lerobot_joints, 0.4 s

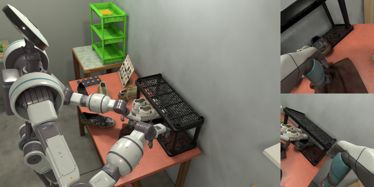R joints 12 65 -8 119 53 -53 18, 597 -395 302, 17 5 -98, 95 26 18, 98, tips 21 -1 153, 30 117 155, 6 117 155. L joints 31 17 -46 93 8 -65 34, 643 -25 31, 0 0 -100, -97 25 0, 23, tips 21 -38 152, 30 -81 153, 6 -83 153. Torso joints 561. Base. Camera -20 -1189 1399, 40 69 -61, 88 -46 7
{"right_j1.pos": 11.8, "right_j2.pos": 65.3, "right_j3.pos": -7.8, "right_j4.pos": 118.9, "right_j5.pos": 53.1, "right_j6.pos": -52.5, "right_j7.pos": 18.1, "right_grip.pos": 82, "right_thumb_x.pos": 21.3, "right_thumb_y.pos": -1.1, "right_thumb_z.pos": 153.3, "right_index_x.pos": 29.7, "right_index_y.pos": 116.9, "right_index_z.pos": 154.6, "right_middle_x.pos": 5.7, "right_middle_y.pos": 117.3, "right_middle_z.pos": 154.6, "left_j1.pos": 31.1, "left_j2.pos": 16.7, "left_j3.pos": -45.9, "left_j4.pos": 92.7, "left_j5.pos": 8.1, "left_j6.pos": -65.3, "left_j7.pos": 33.7, "left_grip.pos": 19, "left_thumb_x.pos": 21.5, "left_thumb_y.pos": -38.3, "left_thumb_z.pos": 152.4, "left_index_x.pos": 29.7, "left_index_y.pos": -81.0, "left_index_z.pos": 153.1, "left_middle_x.pos": 5.7, "left_middle_y.pos": -82.8, "left_middle_z.pos": 152.8, "t1.pos": 561.3, "forward.pos": 0.0, "left.pos": 0.0, "turn_left.pos": 0.0}

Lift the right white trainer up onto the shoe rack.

{"right_j1.pos": 11.8, "right_j2.pos": 65.3, "right_j3.pos": -7.8, "right_j4.pos": 118.8, "right_j5.pos": 53.1, "right_j6.pos": -52.5, "right_j7.pos": 18.1, "right_grip.pos": 82, "right_thumb_x.pos": 21.5, "right_thumb_y.pos": -1.3, "right_thumb_z.pos": 153.4, "right_index_x.pos": 29.7, "right_index_y.pos": 117.1, "right_index_z.pos": 154.5, "right_middle_x.pos": 5.7, "right_middle_y.pos": 117.5, "right_middle_z.pos": 154.6, "left_j1.pos": 31.1, "left_j2.pos": 16.7, "left_j3.pos": -45.9, "left_j4.pos": 92.7, "left_j5.pos": 8.0, "left_j6.pos": -65.2, "left_j7.pos": 33.7, "left_grip.pos": 42, "left_thumb_x.pos": 21.6, "left_thumb_y.pos": -22.6, "left_thumb_z.pos": 153.1, "left_index_x.pos": 29.7, "left_index_y.pos": -93.5, "left_index_z.pos": 154.2, "left_middle_x.pos": 5.7, "left_middle_y.pos": -92.2, "left_middle_z.pos": 154.6, "t1.pos": 561.3, "forward.pos": 0.1, "left.pos": 0.0, "turn_left.pos": 0.0}
